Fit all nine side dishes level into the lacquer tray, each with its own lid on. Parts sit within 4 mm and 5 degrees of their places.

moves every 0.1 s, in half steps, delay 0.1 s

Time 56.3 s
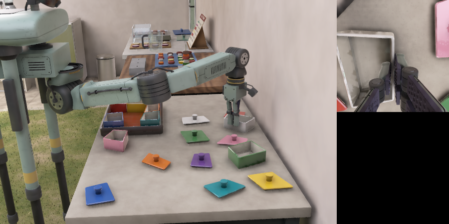C521 R560637589500600500438500422004e488586536

hold
hold
R500490500
R500476500
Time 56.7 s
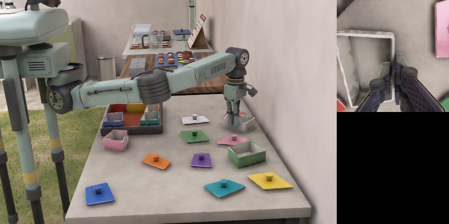C521 R560637589500600500438500422003e488586536

R500454500
R500442500
R500448500
R500462500
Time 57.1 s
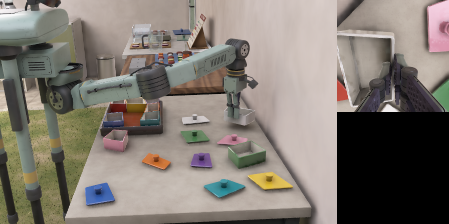C521 R560628589499600500438500422003e487582537

R500480500
hold
hold
B499499500
B498496500
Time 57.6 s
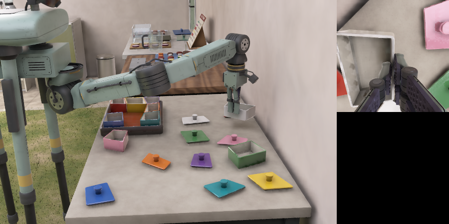C521 R560625589499600500438500422003e487580538

B495489500
R500498500 B491481500
B487473500
R498496499501500498500 B485467500
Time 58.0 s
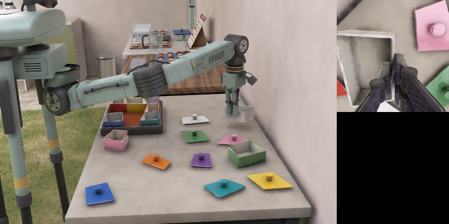C521 R557625584499600500438499422003e485580534

B483463500
B481460500
B480459500
B481460500
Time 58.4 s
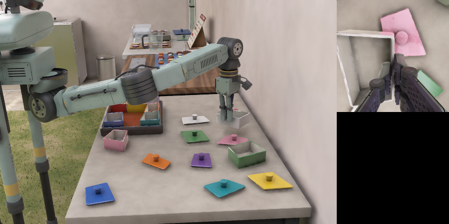C521 R550625568500600500438500422003e478580520

B483464500
B485467500
B487472500
B490479500
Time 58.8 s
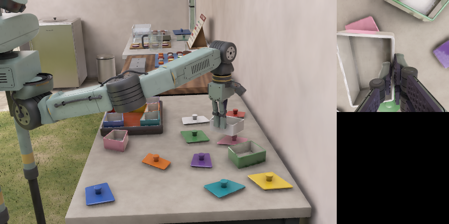C521 R542625554500600500438500422003e470580504

B494487500
hold
hold
hold
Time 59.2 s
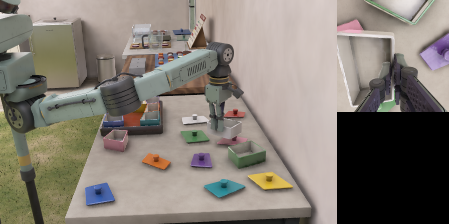C521 R540625549500600500438500422003e467580498

hold
hold
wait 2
R499486502
R495472503500496500500
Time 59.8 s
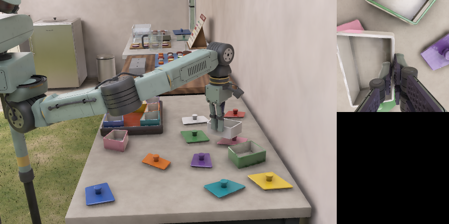C521 R540625549500600500438500422003e467580498

R480464517500486500500
R463466532500474500500
R439472551500458500500
R420478566500444500500
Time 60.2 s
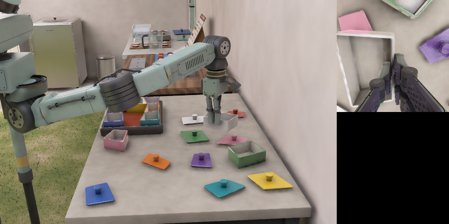C521 R536619552500600500445500416003e466577498

R410486574500438500500
R405490580502432501500
R405496580502432501500
R403498583502432501500
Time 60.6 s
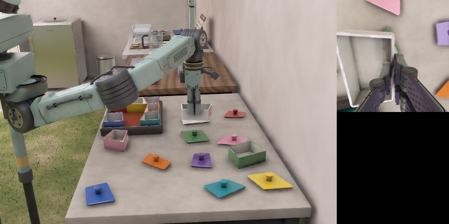C521 R519616567501600499485500401003e465575497

R404498581502432501500
R405498580500432503500
R405500580500432503500e521510543
R404500581502434501500e523512550
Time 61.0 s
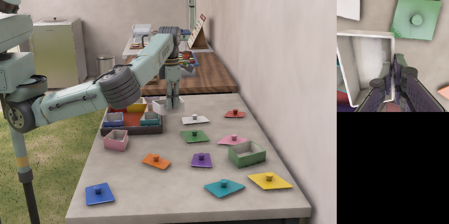C521 R499616584500600500534499406003e467575502

R403500583502432501500
R404498581500432500500
R406500578500434500500
R405500580502434501500
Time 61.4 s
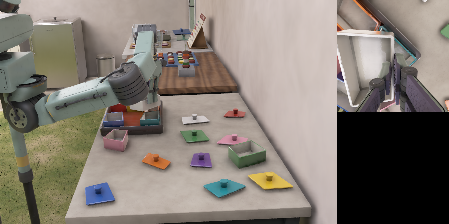C521 R479616601501600499574499433003e472576514

R406502578500434503500
R408506577500436503500
R422510565502446501500
R442512548502458501500
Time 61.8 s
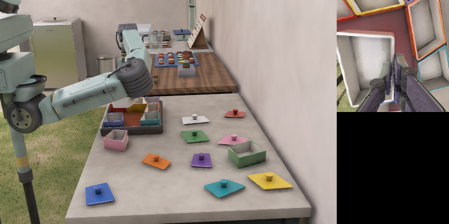C521 R459616617500600499597499475003e474576531

R466516529502474501500
R483520514502488501500
R495514506
R499506502
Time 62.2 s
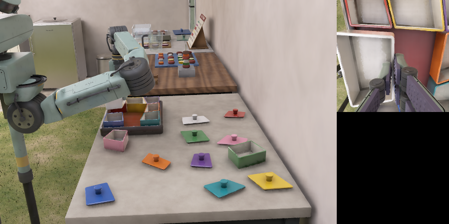C521 R451620624500600500600500496003e475578539

R500500500500500500500
hold
hold
R501506498
R501516498
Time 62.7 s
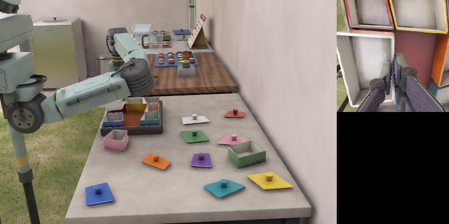C521 R451621625500600500600500496003e475578540

R501524498
R500530500e506522499
R500538500
R500542500
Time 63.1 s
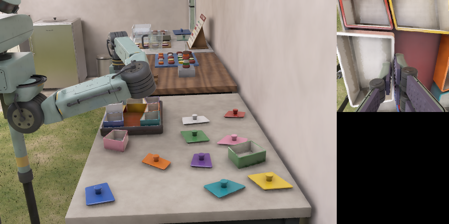C521 R451626624500600500600500496003e476581539

R500536500
R500526500
R500512500
R500504500500500500514
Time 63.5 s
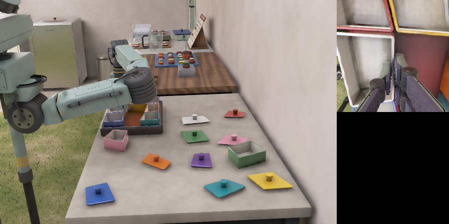C521 R451633624500600500600500496003e477585539

hold
hold
hold
hold
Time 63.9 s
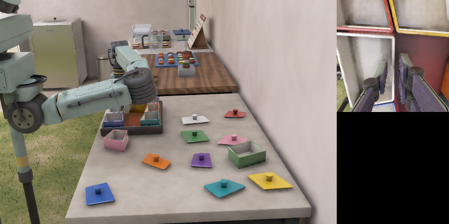C521 R451634625500600500600500496020e477585539

hold
R500486500
R501474498
R504462495
R510460490500500500508
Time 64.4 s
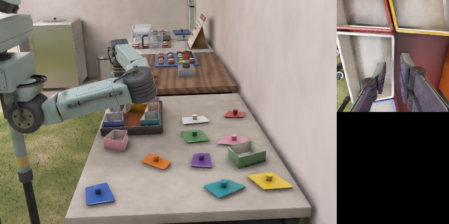C521 R451631624500600500600500496020e476584539

R526466475500498500500e492468465
R544474456500496500500e490466443
R561482436500494500500e491484423
R573488425500494500500
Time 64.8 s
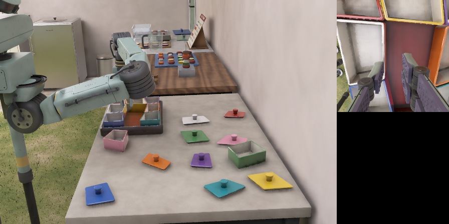C521 R456624619501600500600499497028e475578532

R582494417499494502500
R583496416499492502500e479490410
R584498414500492500500e473486413
R584498414498492499500
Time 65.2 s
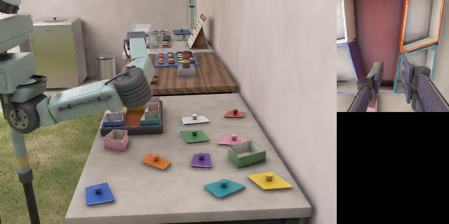C521 R472622603500600500600500502028e473579514

R584500414498494499500
R587502414500494500500e474500437
R583500416500492500500e469484443
R583500416498492499500
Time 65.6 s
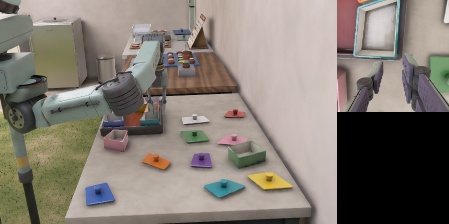C521 R489622585500600500600500507028e467579499

R582500417498492499500
R584502414498494499500
R583500416498494499500
R583500416498492499500
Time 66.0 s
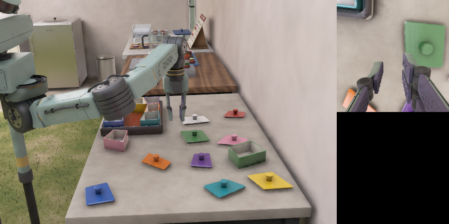C521 R507622567500600500599500513028e463580490

R585500417500492500500
R583500416501492498500e491484492
R583500416500494497500e493478499
R583500416498494496500
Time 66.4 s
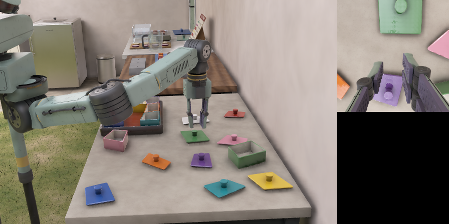C521 R524622549499600501598501518028e461580487

R583504418498492499500
R579508423498492499500
R566510436498494499500
R552514450498496499500
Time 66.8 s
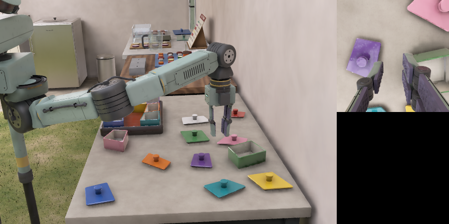C521 R540623532499600500597501523028e463580490

R531518471
R516522490
R506514499
hold
